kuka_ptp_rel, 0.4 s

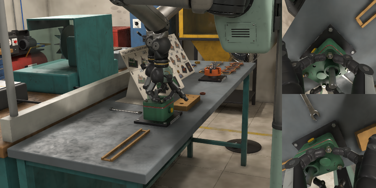R joints 95 25 -115 108 -67 -3 -75, 461 -106 96, 0 0 -100, -39 -92 0, 13, tips 0 -17 129, 23 96 135, 0 15 131, -23 100 131. L joints 98 5 -118 111 -62 -3 53, 389 -8 95, 1 0 -100, 77 64 1, 13, tips 0 17 129, 23 -98 133, 0 -14 130, -23 -97 134. Torso joints 841. Base. Camera -187 1353 511, 43 -87 -25, -90 -43 -4

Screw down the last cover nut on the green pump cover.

R: PTP_REL {A1 1.39, A2 -0.57, A3 -1.48, A4 0.27, A5 0.98, A6 0.73, A7 -17.48}
R: GRIP(5.9)
R: SET_thumb({thumb_x 0.0, thumb_y 4.0, thumb_z -2.2})
R: SET_index({index_x 0.0, index_y -1.2, index_z 0.7})
R: SET_middle({middle_x 0.0, middle_y -6.0, middle_z -3.3})
R: SET_ring({ring_x 0.0, ring_y -1.2, ring_z 1.6})
L: PTP_REL {A1 -1.74, A2 0.67, A3 2.25, A4 -0.22, A5 -2.84, A6 -1.12, A7 17.61}
L: GRIP(0.0)
L: SET_thumb({thumb_x 0.0, thumb_y -3.5, thumb_z -2.6})
L: SET_index({index_x 0.0, index_y 4.3, index_z 4.0})
L: SET_middle({middle_x 0.0, middle_y 4.5, middle_z -2.6})
L: SET_ring({ring_x 0.0, ring_y 4.1, ring_z 3.6})
SET_torso({t1 -1.7})
